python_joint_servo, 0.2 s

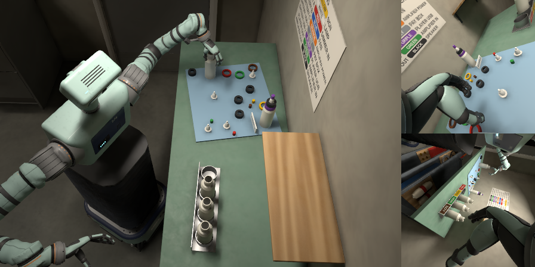R joints -30 78 53 122 146 -59 -94, 405 -376 247, 84 9 -53, -11 99 0, 81, tips 13 -10 103, 18 89 104, 3 90 105. L joints -26 56 77 110 129 -120 24, 231 595 198, 1 -1 -100, -100 1 -1, 52, tips 13 -6 105, 20 -71 105, 5 -72 105. Torso joints 202. Base. Camera 791 -420 1306, -29 47 -83, 85 53 0
right.servo_j([-0.519, 1.365, 0.927, 2.125, 2.555, -1.035, -1.642])
right.gripper.move(0.081)
right.move_thumb(0.013, -0.010, 0.103)
right.move_index(0.018, 0.089, 0.104)
right.move_middle(0.003, 0.090, 0.105)
left.servo_j([-0.454, 0.977, 1.351, 1.915, 2.259, -2.096, 0.420])
left.gripper.move(0.052)
left.move_thumb(0.013, -0.006, 0.105)
left.move_index(0.020, -0.071, 0.105)
left.move_middle(0.005, -0.072, 0.105)
torso.move(0.202)
base.move(0.000, 0.000, 0.000)

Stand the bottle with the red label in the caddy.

right.servo_j([-0.519, 1.365, 0.921, 2.125, 2.552, -1.032, -1.644])
left.servo_j([-0.465, 0.966, 1.397, 1.877, 2.178, -2.117, 0.494])
left.move_thumb(0.013, -0.007, 0.104)
torso.move(0.203)
